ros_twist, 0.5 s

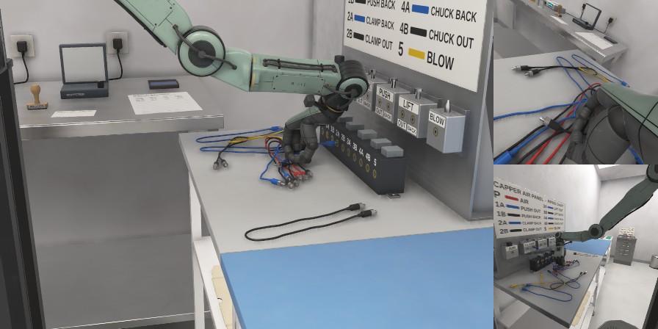R 589 47 4, -18 -7 -98, -34 94 -1, 0, tips 22 47 128, 26 61 130, 8 54 76, -13 51 68. Base. Camera 219 -1326 477, 17 93 -32, 98 -18 -1

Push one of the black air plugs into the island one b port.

twist: {linear: {x: -0.004, y: -0.005, z: 0.030}, angular: {x: 0.00, y: 0.01, z: -0.02}}
gripper: {position: 0.010}
thumb: {thumb_x: -0.002, thumb_y: -0.029, thumb_z: 0.006}
index: {index_x: -0.006, index_y: 0.035, index_z: 0.005}
middle: {middle_x: -0.001, middle_y: -0.003, middle_z: 0.019}
ring: {ring_x: 0.000, ring_y: -0.004, ring_z: 0.019}
cmd_vel: {linear: {x: 0.000, y: 0.000}, angular: {z: 0.000}}
